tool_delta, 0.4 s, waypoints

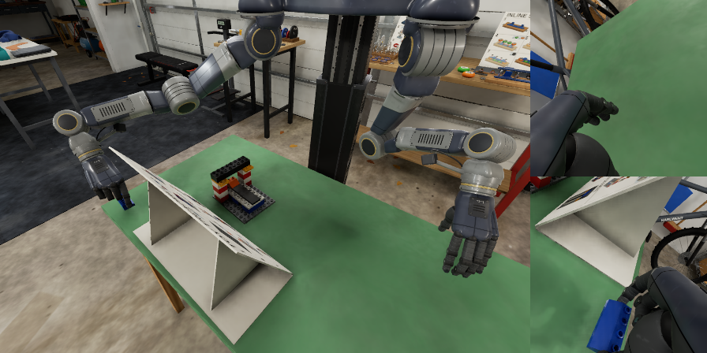R -434 513 536, 0 100 0, 70 0 -71, 38, tips 15 11 124, 15 83 125, 6 44 65, -10 40 58, -21 40 53. L 405 498 343, 0 100 0, 37 0 93, 96, tips 15 12 123, 21 -106 124, 4 -106 125, -13 -107 122, -28 -104 102. Base. Camera 563, -1 63 77, 100 2 0

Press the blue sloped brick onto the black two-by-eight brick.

R500500498500500500486t501525496i503474496m500501498r500501499l500502498 L500500498500500500500 B500500500
